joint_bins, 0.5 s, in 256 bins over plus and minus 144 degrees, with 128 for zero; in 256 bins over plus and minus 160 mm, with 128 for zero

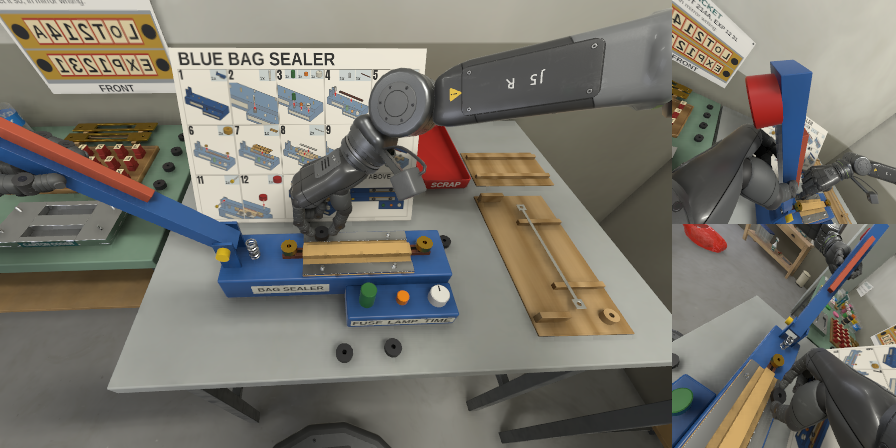R joints 132 26 -125 103 -36 37 133, 453 -5 86, 0 -1 -100, -2 100 -1, 10, tips 16 28 124, 15 63 125, 6 43 73, -10 40 65, -22 39 59. L joints 98 97 -83 117 164 -36 11, 431 269 243, -3 -99 -17, -100 3 0, 16, tips 15 -25 124, 15 -66 126, 6 -45 62, -10 -43 55, -22 -41 51. Torso joints 172. Base. Head -4 40. Camera 165 -4 447, 64 -6 -77, -7 -100 1

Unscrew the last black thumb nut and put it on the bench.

116 115 140 103 128 172 80 0 127 131 127 129 124 127 128 128 125 128 128 125 128 129 125 128 128 128 128 128 128 128 3 128 128 128 128 128 128 128 128 128 128 128 128 128 128 128 128 128 128 128 128 128
